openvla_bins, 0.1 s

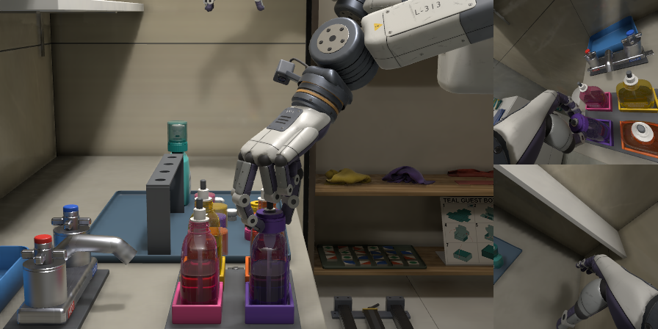R -28 -357 1735, 0 98 19, -99 -3 16, 96, tips 15 -12 123, 21 106 124, 4 106 125, -13 107 122, -28 104 102. L 28 64 953, 1 98 19, 83 -11 55, 31, tips 15 -24 124, 24 -69 125, 6 -69 125, -10 -42 56, -22 -42 51. Base. Camera 377, 0 -98 -19

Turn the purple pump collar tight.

128 128 128 128 128 128 255 128 128 128 128 128 128 128 128 128 128 128 128 128 128 128 128 128 128 129 163 135 42 128 128 128 128 128 128 128 128 128 128 128 128 128 128 128 128 128 128
